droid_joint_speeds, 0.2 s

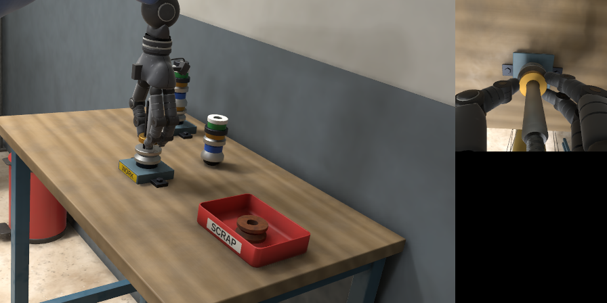R joints 127 1 -116 90 -65 36 -100, 741 165 95, 0 0 -100, 14 -99 0, 35, tips 0 -28 176, 15 30 178, -15 29 178. Torso joints 447. Camera 303 -885 497, 49 80 -35, 87 -47 14

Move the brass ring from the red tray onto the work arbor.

[-0.04, 0.00, -0.01, 0.02, 0.02, -0.04, 0.02, 0.87, 0.000, 0.000, 0.000, 0.000, 0.000, 0.000, 0.000, 0.000, 0.000, 0.000]
